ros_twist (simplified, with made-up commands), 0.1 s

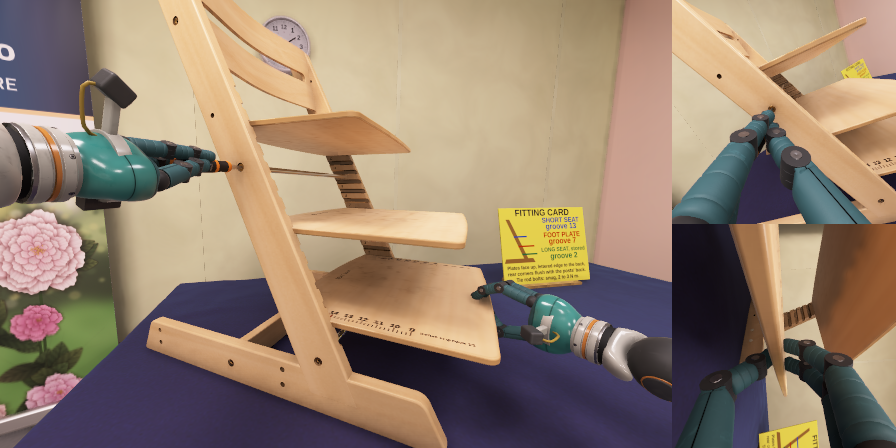R 685 -325 151, 90 45 2, -1 -2 100, 3, tips 0 -16 145, 12 5 145, -12 5 145. L 580 135 385, 89 -45 3, -39 -80 -45, 0, tips 0 -14 147, 12 -19 157, -12 -44 157. Base. Head -4 8. Camera 200 -7 362, 99 -7 -13, -7 -100 0

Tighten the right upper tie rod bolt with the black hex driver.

right_twist: {linear: {x: 0.000, y: 0.000, z: 0.000}, angular: {x: 0.00, y: 0.00, z: 0.00}}
right_gripper: {position: 0.000}
right_thumb: {thumb_x: 0.000, thumb_y: 0.000, thumb_z: 0.000}
right_index: {index_x: 0.000, index_y: 0.000, index_z: 0.000}
right_middle: {middle_x: 0.000, middle_y: 0.000, middle_z: 0.000}
left_twist: {linear: {x: 0.003, y: 0.003, z: -0.007}, angular: {x: 0.35, y: -0.24, z: 0.01}}
left_gripper: {position: 0.000}
left_thumb: {thumb_x: 0.000, thumb_y: 0.010, thumb_z: 0.010}
left_index: {index_x: 0.000, index_y: -0.010, index_z: 0.012}
left_middle: {middle_x: 0.000, middle_y: 0.030, middle_z: -0.010}
cmd_vel: {linear: {x: 0.000, y: 0.000}, angular: {z: 0.00}}
head: {pan: 0.00, tilt: 0.00}
